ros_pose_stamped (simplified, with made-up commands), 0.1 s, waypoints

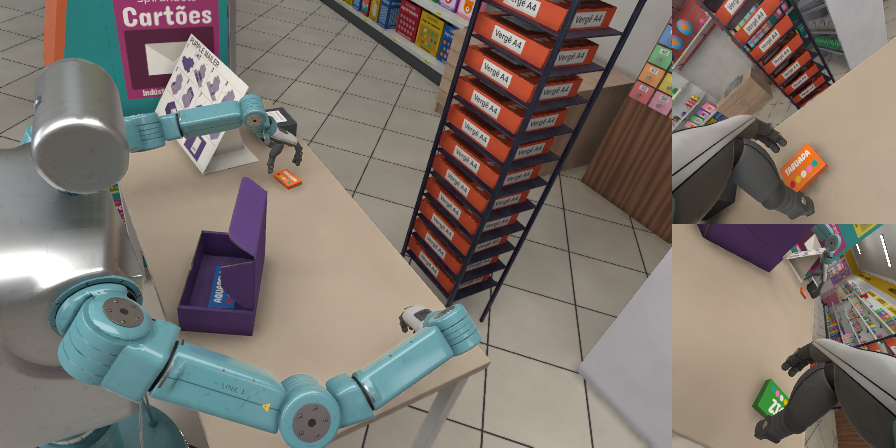R 652 -327 69, 23 -5 -97, 21 98 0, 79, tips 15 0 124, 21 93 125, 4 94 125. L 696 369 68, 0 0 -100, -99 -13 0, 79, tips 16 1 124, 21 -93 125, 4 -93 125. Base. Camera 91 -709 897, 47 61 -64, 84 -52 13
right_pose: {position: {x: 0.6523, y: -0.3268, z: 0.0690}, orientation: {x: 0.104, y: 0.987, z: -0.013, w: 0.119}}
right_gripper: {position: 0.0785}
right_thumb: {thumb_x: 0.0148, thumb_y: 0.0001, thumb_z: 0.1244}
right_index: {index_x: 0.0209, index_y: 0.0932, index_z: 0.1251}
right_middle: {middle_x: 0.0042, middle_y: 0.0940, middle_z: 0.1255}
left_pose: {position: {x: 0.6964, y: 0.3694, z: 0.0678}, orientation: {x: -0.750, y: 0.661, z: 0.001, w: 0.001}}
left_gripper: {position: 0.0792}
left_thumb: {thumb_x: 0.0156, thumb_y: 0.0008, thumb_z: 0.1244}
left_index: {index_x: 0.0213, index_y: -0.0934, index_z: 0.1254}
left_middle: {middle_x: 0.0038, middle_y: -0.0935, middle_z: 0.1253}
base: {forward: 0.0000, left: 0.0000, turn_left: 0.000}

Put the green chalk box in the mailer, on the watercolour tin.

right_pose: {position: {x: 0.6517, y: -0.3265, z: 0.0697}, orientation: {x: 0.107, y: 0.987, z: -0.013, w: 0.117}}
right_gripper: {position: 0.0788}
right_thumb: {thumb_x: 0.0148, thumb_y: 0.0000, thumb_z: 0.1243}
right_index: {index_x: 0.0209, index_y: 0.0935, index_z: 0.1251}
right_middle: {middle_x: 0.0042, middle_y: 0.0944, middle_z: 0.1254}
left_pose: {position: {x: 0.6960, y: 0.3706, z: 0.0680}, orientation: {x: -0.750, y: 0.661, z: 0.001, w: 0.001}}
left_gripper: {position: 0.0793}
left_thumb: {thumb_x: 0.0157, thumb_y: 0.0007, thumb_z: 0.1244}
left_index: {index_x: 0.0213, index_y: -0.0936, index_z: 0.1254}
left_middle: {middle_x: 0.0039, middle_y: -0.0933, middle_z: 0.1253}
base: {forward: 0.0427, left: -0.0255, turn_left: 0.052}
